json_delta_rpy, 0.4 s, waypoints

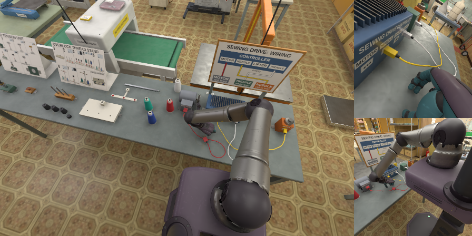R 496 82 18, 17 -1 -98, -1 -100 0, 41, tips 14 18 124, 24 75 126, 6 75 126, -10 41 62, -22 40 56. Base. Camera 8 170 953, 49 12 -86, 23 -97 0

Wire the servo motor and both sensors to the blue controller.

{"arm": {"position": {"x": 4.8, "y": 16.6, "z": 35.9}, "rotation": {"roll": 0.0, "pitch": 0.0, "yaw": 1.6}, "grip": 0.42, "thumb": {"thumb_x": 0.4, "thumb_y": 0.8, "thumb_z": 0.0}, "index": {"index_x": 0.0, "index_y": 0.1, "index_z": 0.1}, "middle": {"middle_x": 0.0, "middle_y": 0.7, "middle_z": -0.5}, "ring": {"ring_x": 0.0, "ring_y": 0.1, "ring_z": 2.6}, "little": {"little_x": 0.9, "little_y": 0.0, "little_z": 3.4}}, "base": {"forward": 0.0, "left": -0.2, "turn_left": 0.0}}
